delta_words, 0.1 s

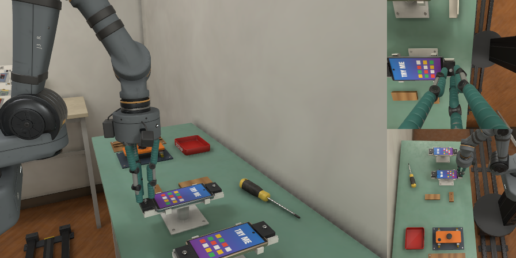R -124 359 586, 2 100 -6, -42 -5 -91, 20. Base. Camera 1307, -1 33 95, 100 2 0

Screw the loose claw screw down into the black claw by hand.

R left 1 down 3 tipaway 3 ccw 7 tipleft 2 B500500500
